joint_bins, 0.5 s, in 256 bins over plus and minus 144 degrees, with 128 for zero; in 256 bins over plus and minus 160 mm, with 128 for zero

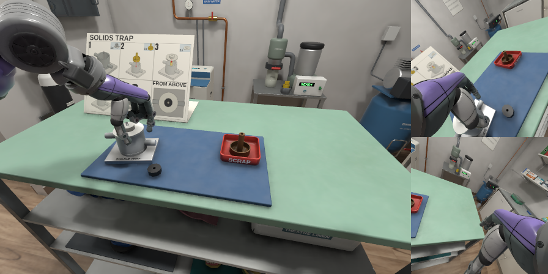R joints 162 49 -77 131 -81 115 -76, 388 -161 217, 0 0 -100, 91 -42 0, 96, tips 15 -12 123, 21 106 124, 4 106 125, -13 107 122. L joints 5 97 49 125 87 -69 31, 466 300 105, 0 1 -100, -98 21 0, 27, tips 15 -17 124, 15 -76 126, 6 -43 74, -10 -40 66. Torso joints 284. Head 22 34. Camera 205 33 325, 77 31 -56, 38 -93 0

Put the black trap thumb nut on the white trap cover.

128 128 128 128 128 128 128 255 128 128 128 128 128 128 128 128 128 128 128 128 122 131 128 138 115 126 153 73 128 128 128 128 128 128 128 128 128 128 128 128 128 128 128
